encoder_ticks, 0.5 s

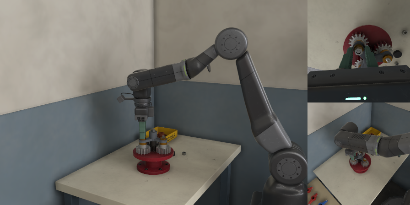R joints -4 34 71 0 76 167, 597 -30 952, 0 0 -100, 29 -96 0, 28. Torso joints 349. Base. Camera 103 1085 1347, 36 -91 -21, -93 -37 -1
2005,2431,2853,2048,2909,3949,28,349,0,0,2048

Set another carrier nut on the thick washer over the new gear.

2044,2393,2842,2047,2958,3637,28,349,0,0,2048
